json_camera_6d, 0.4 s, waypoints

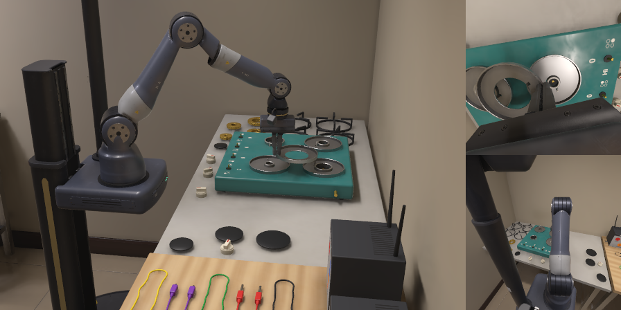R 145 -13 1818, 0 92 38, -100 0 0, 3. Base. Camera 1650, 0 -92 -38
{"arm": {"position": [0.145, -0.013, 1.818], "rotation": [-0.001, 0.381, -0.924, -1.000, 0.004, 0.002], "gripper": 0.003}, "base": [0.000, 0.000, 0.000]}

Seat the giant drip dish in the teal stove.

{"arm": {"position": [0.106, -0.064, 1.929], "rotation": [0.429, 0.343, -0.836, -0.903, 0.164, -0.397], "gripper": 0.000}, "base": [0.000, 0.000, 0.000]}
